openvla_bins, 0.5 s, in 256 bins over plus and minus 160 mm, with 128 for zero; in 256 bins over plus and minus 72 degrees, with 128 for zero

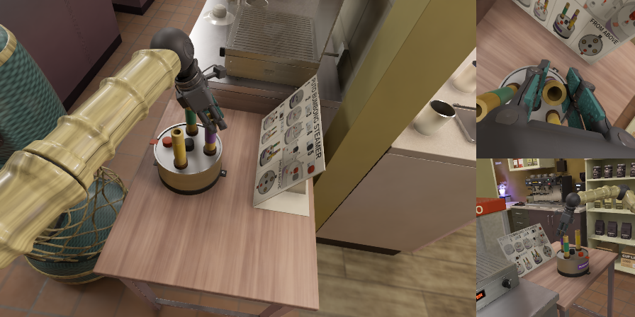R -63 -103 719, 30 50 81, 24 79 -57, 30. Camera 756, 10 -60 -79

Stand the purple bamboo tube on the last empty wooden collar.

128 131 132 128 128 128 46
